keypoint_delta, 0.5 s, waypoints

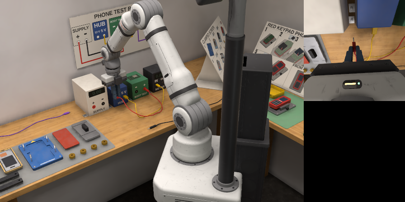R -205 880 1589, 3 100 0, 80 -2 60, 10. Base. Camera 976, -2 50 87, 100 4 0

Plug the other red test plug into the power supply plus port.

R434515427509501529495499516 B500500500
